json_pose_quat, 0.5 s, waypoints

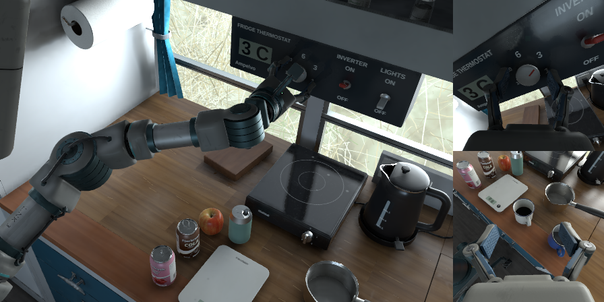R 382 -319 991, 67 53 -52, 65 -75 8, 96. L 747 -56 1336, 100 1 0, 1 -86 -51, 64. Camera -12 -357 1811, 64 40 -66, 55 -83 3
{"right": {"position": [0.382, -0.319, 0.991], "rotation": [0.140, -0.808, -0.324, -0.472], "gripper": 0.096}, "left": {"position": [0.747, -0.056, 1.336], "rotation": [0.189, -0.683, 0.185, -0.681], "gripper": 0.064}}

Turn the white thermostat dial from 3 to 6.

{"right": {"position": [0.382, -0.318, 0.992], "rotation": [0.139, -0.808, -0.324, -0.472]}, "left": {"position": [0.750, -0.056, 1.336], "rotation": [0.166, -0.689, 0.162, -0.687], "gripper": 0.029}}
